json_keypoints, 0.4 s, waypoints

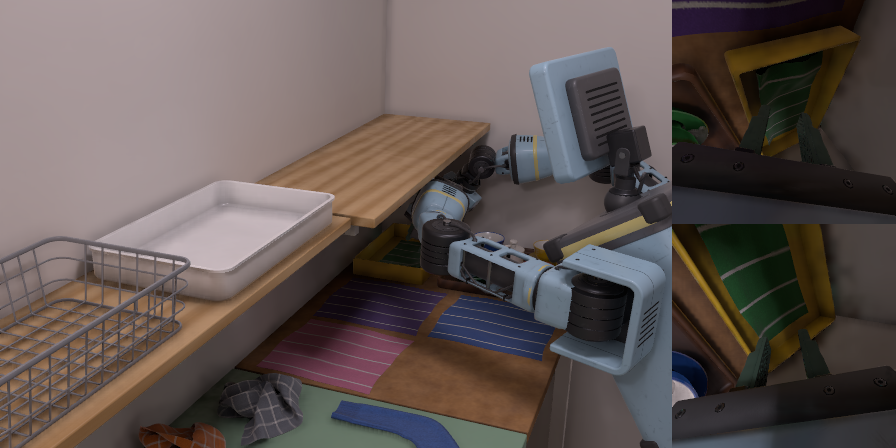R 760 -299 104, 55 8 -83, 82 12 56, 34. L 699 -106 102, 54 -30 -78, 83 7 55, 34. Base. Camera -436 1552 842, 61 -72 -33, -76 -65 0
{"right": {"points": [693.8, -308.6, 203.4, 737.8, -302.1, 88.7, 782.3, -295.7, 118.9]}, "left": {"points": [633.8, -70.2, 195.9, 721.4, -104.3, 116.6, 676.5, -107.9, 86.8]}, "base": [0.0, 0.0, 0.000]}

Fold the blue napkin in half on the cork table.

{"right": {"points": [686.0, -305.4, 209.6, 737.4, -297.0, 98.1, 779.7, -290.8, 131.3]}, "left": {"points": [625.8, -67.8, 202.4, 718.6, -101.1, 128.8, 675.7, -104.6, 96.2]}, "base": [-0.1, 0.2, 0.000]}
